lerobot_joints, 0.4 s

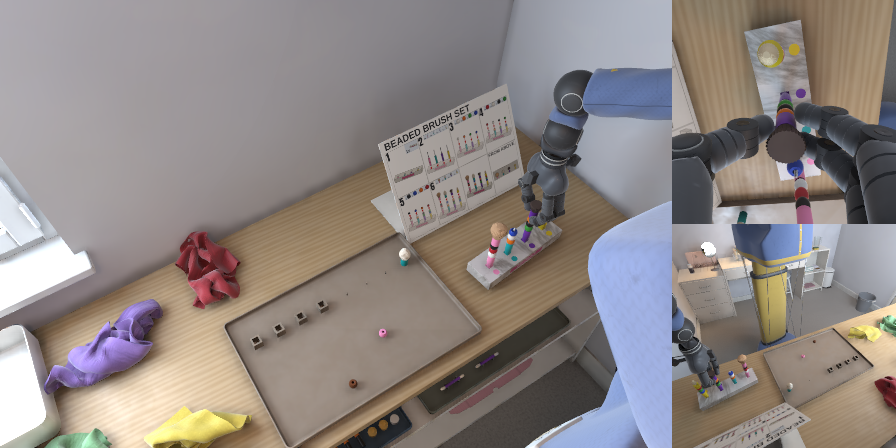R joints 72 85 -93 105 -69 -7 -54, 537 -675 158, 1 1 -100, -95 30 0, 17, tips 0 -21 176, 15 18 177, -15 20 178. Torso joints 879. Base. Camera 133 215 1258, 50 -36 -79, -64 -77 -6
{"j1.pos": 71.6, "j2.pos": 84.8, "j3.pos": -93.3, "j4.pos": 104.7, "j5.pos": -68.9, "j6.pos": -7.1, "j7.pos": -53.8, "grip.pos": 11, "thumb_x.pos": 0.0, "thumb_y.pos": -20.5, "thumb_z.pos": 176.0, "index_x.pos": 15.2, "index_y.pos": 18.3, "index_z.pos": 176.9, "middle_x.pos": -15.2, "middle_y.pos": 19.7, "middle_z.pos": 177.7, "t1.pos": 879.2, "forward.pos": 0.0, "left.pos": 0.0, "turn_left.pos": 0.0}

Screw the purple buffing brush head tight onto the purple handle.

{"j1.pos": 74.9, "j2.pos": 84.9, "j3.pos": -97.1, "j4.pos": 105.1, "j5.pos": -68.2, "j6.pos": -7.4, "j7.pos": -97.4, "grip.pos": 14, "thumb_x.pos": 0.0, "thumb_y.pos": -22.5, "thumb_z.pos": 176.0, "index_x.pos": 15.2, "index_y.pos": 21.4, "index_z.pos": 177.6, "middle_x.pos": -15.2, "middle_y.pos": 21.2, "middle_z.pos": 177.8, "t1.pos": 879.9, "forward.pos": -0.1, "left.pos": 0.0, "turn_left.pos": 0.0}
